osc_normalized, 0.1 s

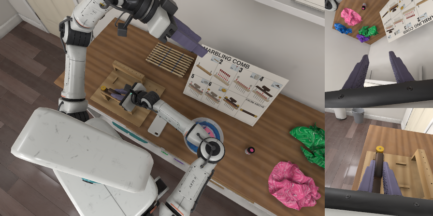R 259 328 149, -26 78 -57, 95 32 0, 19. L 466 61 568, 55 -55 -63, 51 82 -27, 52. Base. Camera 145 -154 993, 26 29 -92, 75 -66 0

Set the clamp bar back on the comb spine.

[0.005, -0.004, 0.013, 0.000, 0.000, 0.000, 1.00, 0.000, 0.000, 0.000, 0.000, 0.000, 0.000, 0.19, 0.000, 0.000, 0.000]
